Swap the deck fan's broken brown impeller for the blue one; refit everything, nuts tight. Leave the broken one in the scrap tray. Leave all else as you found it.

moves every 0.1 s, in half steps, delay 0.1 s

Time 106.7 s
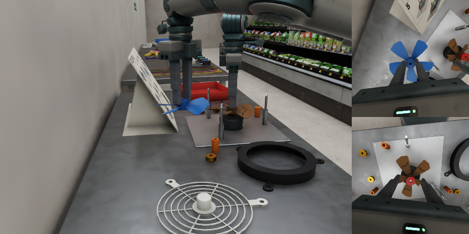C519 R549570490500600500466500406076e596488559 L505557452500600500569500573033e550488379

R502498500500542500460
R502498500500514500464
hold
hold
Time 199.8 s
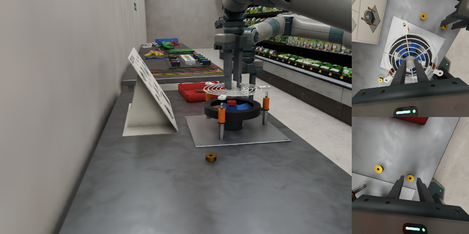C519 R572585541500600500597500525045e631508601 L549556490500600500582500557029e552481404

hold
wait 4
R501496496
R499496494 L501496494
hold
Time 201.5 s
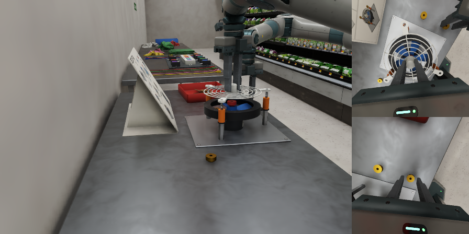C519 R571588541500600500597500525045e631510601 L549558489500600500582500557029e551482404

R501522496
R500514498 L503504496
R500506498
R502502498502500500460
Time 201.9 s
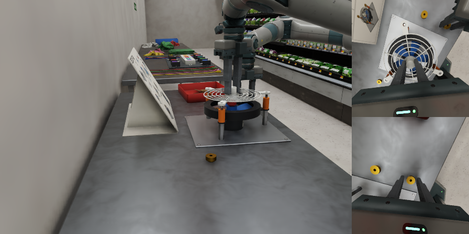C519 R571591540500600500597500525045e630512601 L549560489500600500582500557029e551483404

R502500498502500500460
R503498496500500500463
hold
R501494496
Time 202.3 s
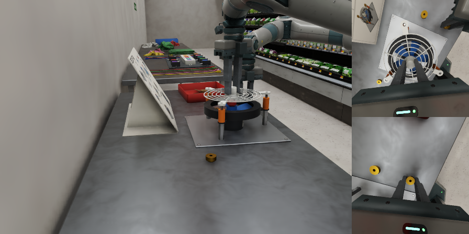C519 R571592540500600500597500525029e630512601 L549560489500600500582500557029e551483404

R500480498
R500462498500496500500
R502446498502474500500e502470498
R502436498502446500500e501468496
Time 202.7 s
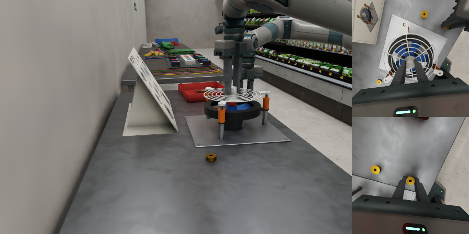C519 R571589540500600499597500526029e630509601 L549560489500600500582500557029e551483404

R502430498502412500500e504468499
R500424498500386500500e503470496
R502422498500370498500e503472496 Le501498504
R500420498500362500500e501476496
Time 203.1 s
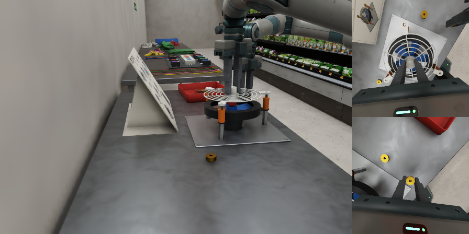C519 R571577540500600500573500569029e632504600 L549560489500600500582500557029e551483404

R503420496500360500500e501476496
R503420496500360500500e497478494
R502424498502366500500e497478494
R502430498502378500500e493480491
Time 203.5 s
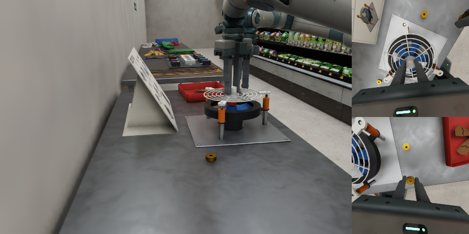C519 R571565540500600499502501600029e632500600 L549560489500600500582500557029e551482404

R500444498502402500500
R501458496500428500500
R501476496500458500500
hold
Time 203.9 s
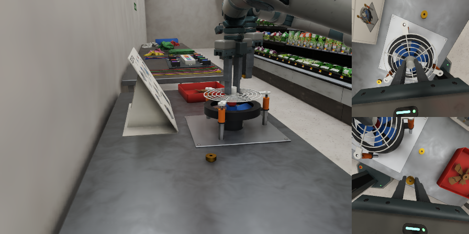C519 R571556540500600500451500587029e632498599 L549560489500600500582500557029e551482404

R502494498
hold
hold
L501502496
L501506496
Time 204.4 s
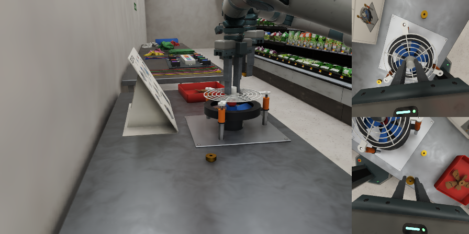C519 R571555540500600500446500584029e632498599 L549560489500600500582500557029e551482404

L501512496
L501514496
L501514496
L501512496
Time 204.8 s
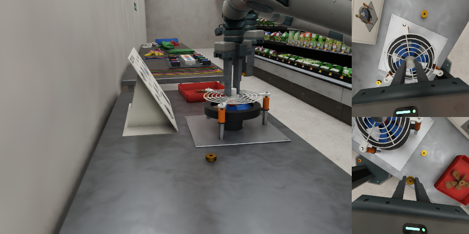C519 R571555540500600500446500584029e632498599 L549562489500600501582500557029e551483404

hold
hold
hold
L504504499
L506500501
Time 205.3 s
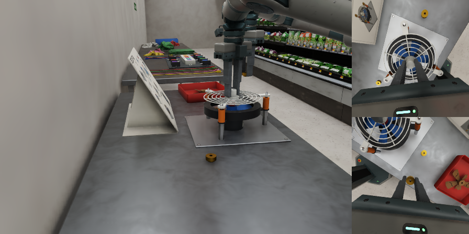C519 R571555540500600500446500584029e632498599 L549562489500600500582500557029e551483404

L503500496
L497500494
L496500497
L498498500
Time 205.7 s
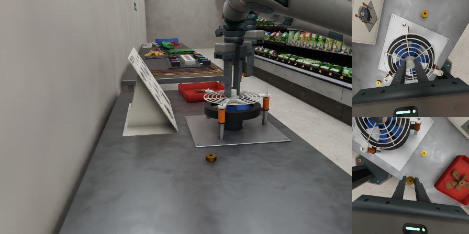C519 R571555541500600500446500584029e632498599 L549562489500600500582500557029e551483404

L501500496
L505500491
L505502493
L503506496
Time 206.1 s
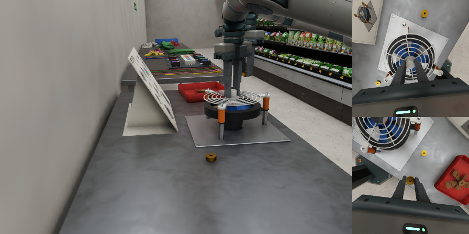C519 R571555541500600500446500584029e632498599 L549563489500600501582500557029e551484404

hold
hold
hold
hold
L501500496500500500518
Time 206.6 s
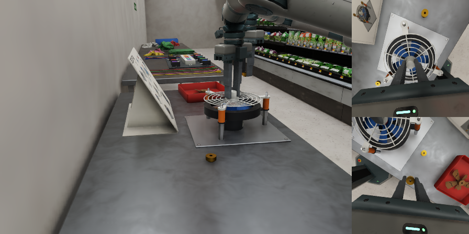C519 R571555540500600500446500584029e632498599 L549564489500600500582500557029e550484404

hold
hold
hold
R504498488500498500500 L500486500
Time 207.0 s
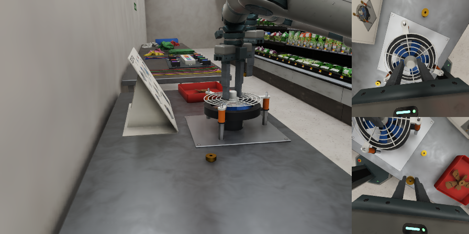C519 R571555540500600500446500584029e632498599 L549564489500600500582500557047e550484404

R506496473500492500500 L502466500
R510492443500484500500 L499446492500498500500
R514488409500476500500 L496434481500492500500
R518486379500468500500e432474447 L484442451500476500500
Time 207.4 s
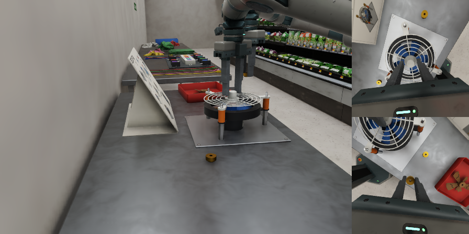C519 R572555535500600500442500581029e628497597 L548558489500600500582500558047e552481403

R521484358500462500500 L467462415500456500500
R524484348500458500500 L453486381500438500500e504484392
R525484344500458500500 L444504357500424500500
R523494356500460500500 L439516349500420500500
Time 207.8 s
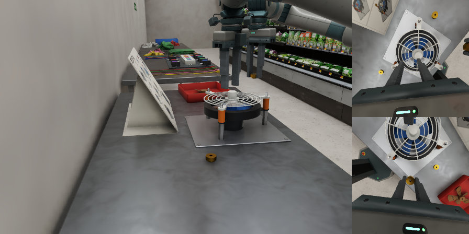C519 R576553513500600500426500567029e615492585 L543553475500600500565500576047e553477388

R520508378500466500500 L440528347500418500500
R516520411498476500500 L441546351500420500500
R511528447498486500500e466512467 L444566359500424500500e513536387
R507526477 L449588370498430500500e511544403
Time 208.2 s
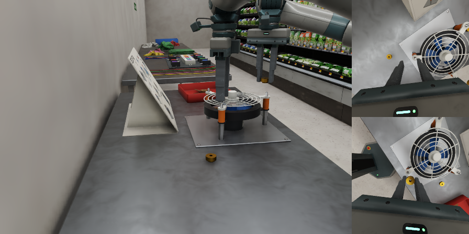C519 R579554494500600501415499553029e604491574 L533558450500600501524499597047e555481366

R505522493 L455604383498436500500
R502514498 L463608402498448500500
R502508500 L473600428498462500500
R502502500 L484582455500476500500
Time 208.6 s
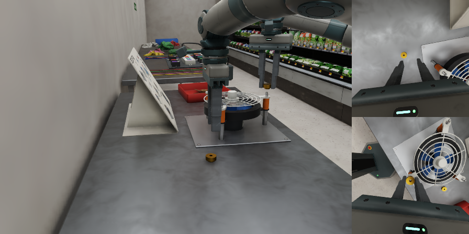C519 R579558492500600500414500551029e604493573 L526575432500600500489500599047e556490353

L495558479
L499534492
L502516498
hold
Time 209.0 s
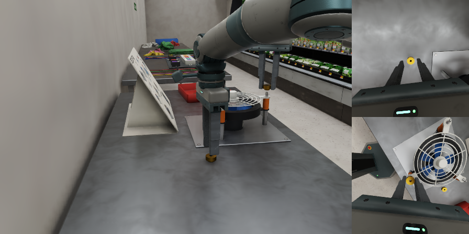C519 R579558492500600500414500551029e604493573 L524585427500600501481500598047e556494351

hold
hold
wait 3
R504498503 L503496504
R503500504
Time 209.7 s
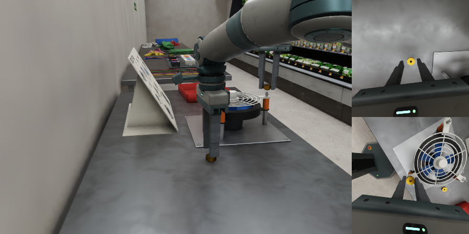C519 R579558492500600500414500551029e604493573 L524585427500600500481500598047e556494352

L503498504
hold
hold
hold
R502502500 L502510502
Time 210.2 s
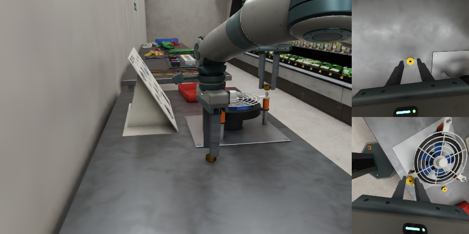C519 R579558492500600500414500551029e604493574 L524585428500600500481500598047e556494352

R502506500 L502520502
R502510500 L502528502
R502514500 L502528502e492510513
R504514501 L502522500
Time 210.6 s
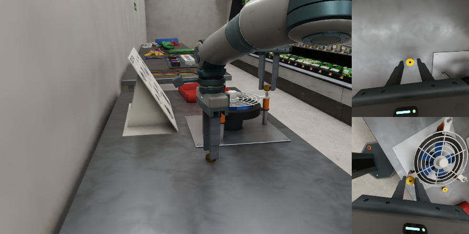C519 R579560492500600500414500551029e604494574 L524589428500600500481500598047e555496353

R504512501 L502514500
L502506500
hold
hold
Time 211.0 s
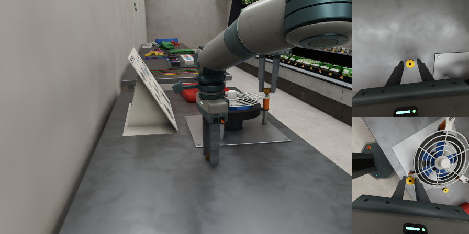C519 R579562492500600500414500551029e603495574 L524591428500600500481500598047e555496353

L502498500500500502460
L502498500500500502460
L502498500500500500460
L502498500500500500490
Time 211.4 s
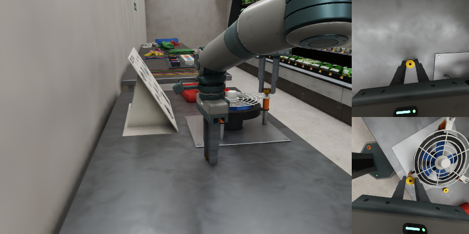C519 R579562492500600500414500551029e603495574 L524592428500600500481500598029e555496353

L502498500500500500490
L502498502500500500490
hold
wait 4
R502502500 L504480501
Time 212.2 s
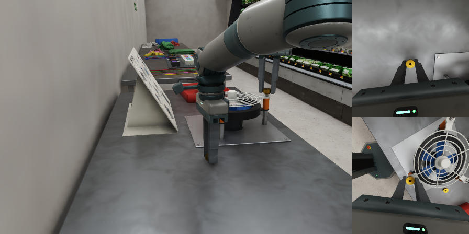C519 R579562492500600500414500551029e603495574 L524592428500600500481500598029e554496353

R502506500 L504458503500496500500
R502508500 L510424517500474500500
R504506501500506500500 L516398534500448500500
R504504501500546500500 L525382558498414500500e506424549
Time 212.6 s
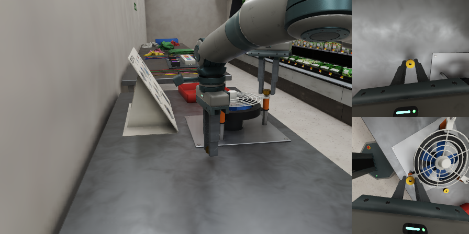C519 R579563492500600500414500552029e603496574 L525582430500600501470499595029e556492354

R504502501500592500500 L530380575498390500500e507412568
R504502501500628500500e506472497 L534386581498380500500
R504502501500644500500 L534396581500382500500
R504502501500648500500e508468497 L527414566500402500500
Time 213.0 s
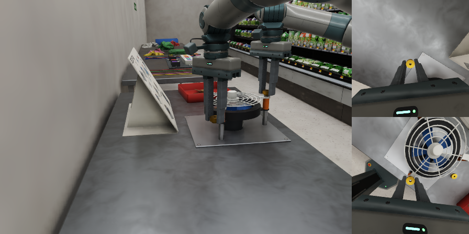C519 R579563492500600500458500591029e604492573 L529564443500600500419500559029e557477365

R504502501500650500500 L522436549502426500500
R502502500500650500500e509466495 L514460530500454500500
R502502500500652500500 L508480515500476500500
R502502500500652500500e511462493 L503490504500490500500
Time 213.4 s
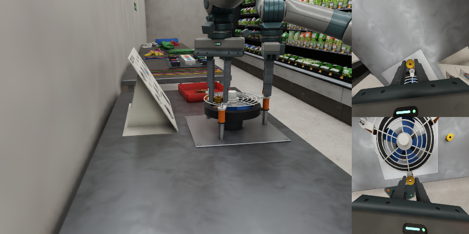C519 R579563492500600500540500592029e605486572 L532555449500600500404500529029e559470371

R502500500500654500500
R502500500500656500500
R502500500500658502500e512460487 L502498500
R502500500500658502500
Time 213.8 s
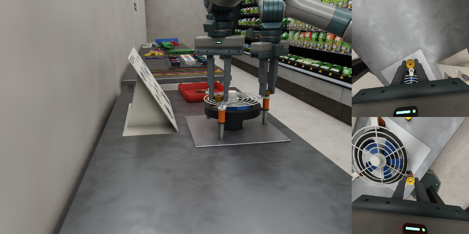C519 R579563492500600500596500528029e607480570 L532555449500600500404500528029e559470371

R502500500500658500500e514454486
R502500502500658500500
R502500502500658500500e515450480
R502500502500658500500
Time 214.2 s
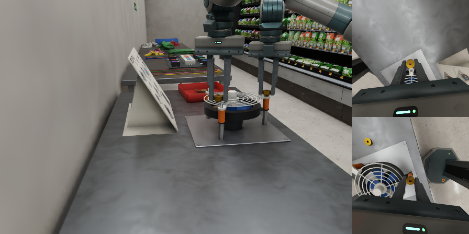C519 R579563492500600500582500442029e610472568 L532555449500600500404500528029e559470371

R502500502500658500500
R504500503500656500500e516448470
R504500503500656500500
R504498503500658500500
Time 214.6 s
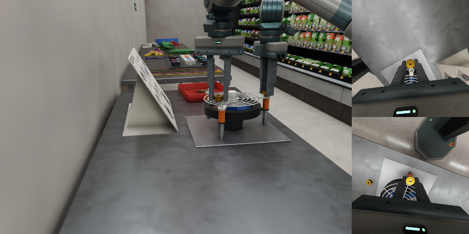C519 R579563492500600500507500400029e613463563 L532555449500600500404500528029e559470371

R504498503500658500500
R504498501500658500500e519442452
R504498501500658500500
R504498501500658500500
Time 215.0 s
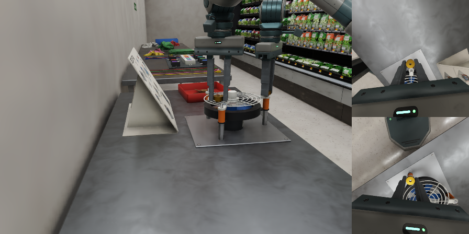C519 R579563492500600500426499433029e616453556 L532555449500600500404500528029e559470371

R504498501500656500500
R504498501500626500500
R504498501500578500500
hold
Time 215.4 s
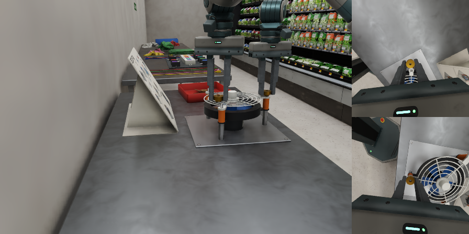C519 R579563492500600500400500500029e620445548 L532555449500600500404500528029e559470371

hold
hold
hold
hold
R504498501500500500511
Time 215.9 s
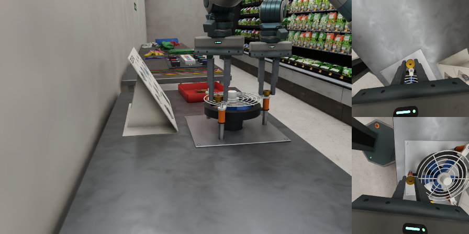C519 R579563492500600500400500505029e620444547 L532555449500600500404500528029e559470371

hold
R502498500500500500534
R502498500500470500500
R502500500500424500500
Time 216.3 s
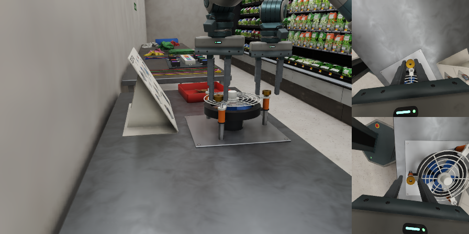C519 R579563492500600500400500504074e620444548 L532555449500600500404500528029e559470371

R502500500500382500500e477550549
R500500502500360500500
R500498502500354500500
R502498500500350500500
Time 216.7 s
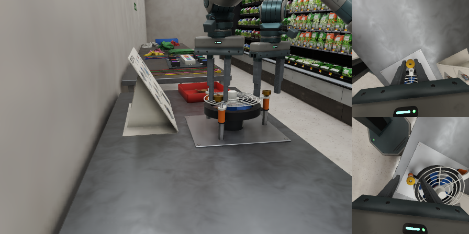C519 R579563492500600500417500444074e616453556 L532555450500600500404500528029e559470371

R502498500500350500500
R502498500500350500500e477560539
R500498500500350500500
R502498498500350502500
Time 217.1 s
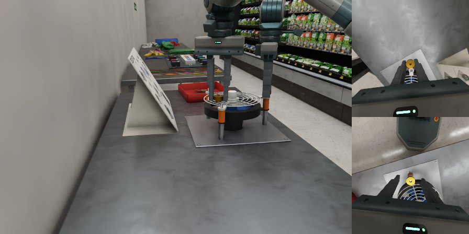C519 R579563492500600500487500401074e613463563 L532555450500600500404500528029e559470371

R502500498500350502500e482554528
R502500498500350500500
R502500500500350500500
R502498500500348500500e483550520
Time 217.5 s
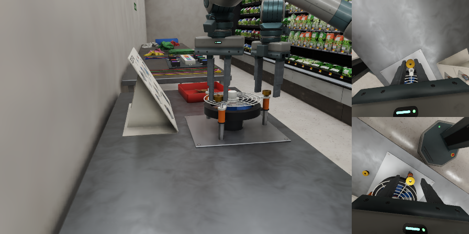C519 R579563492500600500567500425074e610471567 L532555450500600500404500528029e559470371

R502498500500348500500
R502498498500348500500
R504500499500350500500e486546514
R504500501500350500500
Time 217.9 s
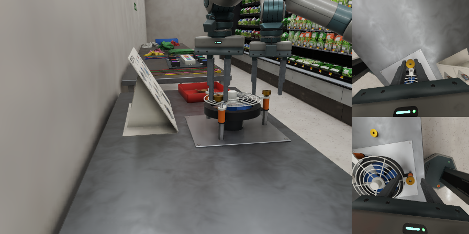C519 R579563492500600500600500502074e607479570 L532555450500600500404500528029e559470371

R504498501500350500500
R502498500500350500500e489542511
R502498500500350500500
R502498500502350500460
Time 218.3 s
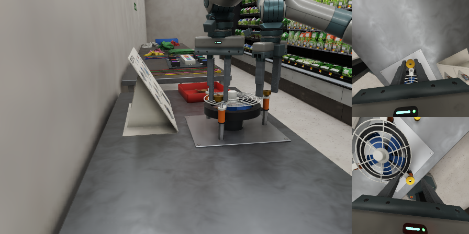C519 R579563492500600500564500577074e606485572 L532555450500600500404500528029e559470371

R502500500502378500460e489532505
R504500501500424500460
R502498500500466500466
R504498501
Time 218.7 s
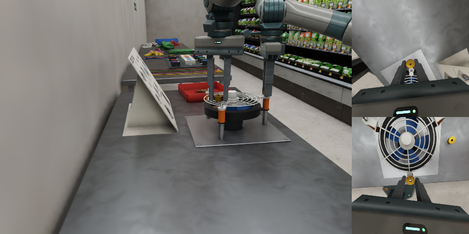C519 R579563492500600500507500600029e605489573 L532555449500600500404500528029e559470371

hold
hold
R504498501500530500500
R504498501500576500500
